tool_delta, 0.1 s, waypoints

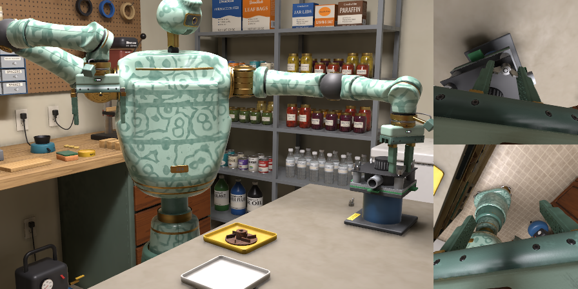R -314 161 1288, 0 100 0, -98 0 -22, 110. L 509 304 1314, -1 100 1, -95 0 -32, 39. Base. Camera 493, 0 18 98, 100 0 0

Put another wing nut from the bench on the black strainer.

R500499500 L500499501500501499513 B500500500
